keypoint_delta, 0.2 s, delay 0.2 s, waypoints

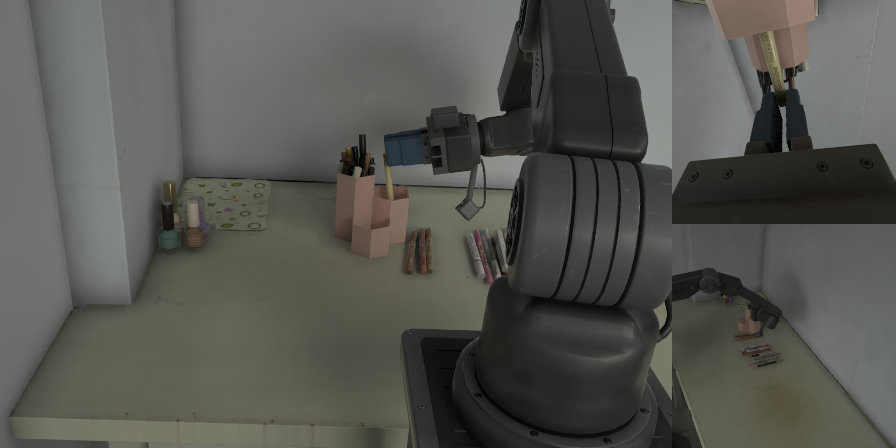R 97 355 945, -98 20 5, -5 0 -100, 8. Camera 492, 2 45 89, 100 -4 0

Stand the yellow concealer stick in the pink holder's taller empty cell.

R500500500501500513500500487
